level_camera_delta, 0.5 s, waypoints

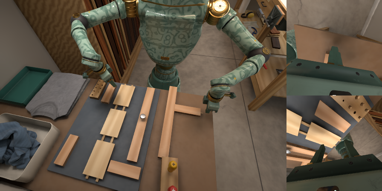R -206 627 576, 22 95 21, -55 -6 83, 62. L 340 722 422, 5 100 -3, -23 -2 -97, 0. Base. Camera 1569, -3 80 60, 100 3 0

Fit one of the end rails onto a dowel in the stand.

R459544485524419475500 L500500500 B500500500
